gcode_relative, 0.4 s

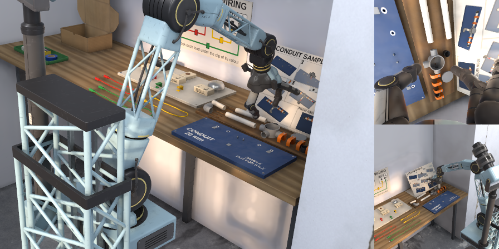R 743 17 124, 35 5 -93, 92 -19 34, 68, tips 0 -47 176, 30 125 157, 0 44 177, -30 125 157. Base. Camera -760 -1022 896, 66 62 -43, 71 -71 5

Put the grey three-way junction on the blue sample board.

G91 G1 X13.6 Y-8.6 Z-16.5 A5.6 B3.4 C-14.7 S69.1
